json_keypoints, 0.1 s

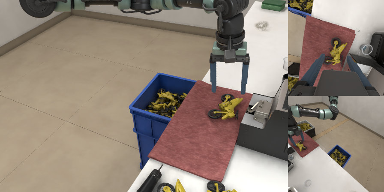R 514 -289 830, 6 -3 -100, 83 -55 7, 67. Camera 169 -836 1314, 15 77 -62, 96 -26 -9
{"arm": {"points": [507.1, -285.3, 949.8, 478.3, -265.2, 827.1, 550.5, -313.0, 833.0]}}

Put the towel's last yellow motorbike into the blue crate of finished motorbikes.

{"arm": {"points": [508.7, -286.6, 925.8, 479.9, -266.4, 803.1, 552.1, -314.2, 809.0]}}
